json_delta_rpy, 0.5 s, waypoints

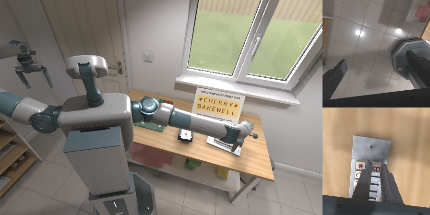R 55 -897 43, 0 0 -100, -79 61 0, 18. L 475 439 457, 0 0 -100, 0 -100 0, 128. Base. Camera -543 -174 1112, 72 -16 -67, -18 -98 4

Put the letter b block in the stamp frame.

{"right": {"position": {"x": -0.3, "y": -0.7, "z": -7.5}, "rotation": {"roll": 0.0, "pitch": -0.1, "yaw": 0.0}, "grip": 0.00}, "left": {"position": {"x": -0.1, "y": 0.2, "z": -0.2}}}
